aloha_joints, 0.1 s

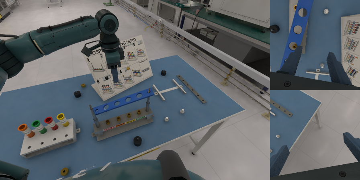R joints 41 81 -17 122 75 -92 -137, 432 -399 364, 49 -9 -87, -17 -99 0, 110. L joints 86 41 -80 91 87 -97 -11, 507 205 273, 1 0 -100, 87 50 1, 51. Torso joints 477. Base. Head 14 45. Camera 109 19 608, 69 17 -70, 23 -97 0
[1.509, 0.718, -1.393, 1.586, 1.522, -1.700, -0.192, 0.46, 0.708, 1.408, -0.305, 2.126, 1.305, -1.608, -2.397, 1.00, 0.477, 0.000, 0.000, 0.000, 0.237, 0.778]

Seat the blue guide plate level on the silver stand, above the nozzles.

[1.509, 0.717, -1.393, 1.586, 1.522, -1.700, -0.192, 0.46, 0.708, 1.407, -0.305, 2.126, 1.305, -1.609, -2.397, 1.00, 0.477, 0.000, 0.000, 0.000, 0.242, 0.778]
